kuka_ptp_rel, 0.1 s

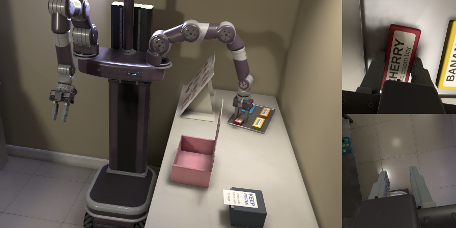R joints 2 31 34 124 -1 -39 0, 403 -200 904, 49 -2 -87, -3 -100 0, 35. L joints 91 63 11 83 -26 20 87, 17 650 823, -15 8 -99, 45 90 1, 44. Torso joints 775. Base. Camera 1683 392 1667, -88 -7 -46, -11 99 8

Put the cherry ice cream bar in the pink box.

L: PTP_REL {A1 -0.35, A2 -1.82, A3 0.09, A4 1.39, A5 0.36, A6 0.36, A7 -0.04}
L: GRIP(38.7)
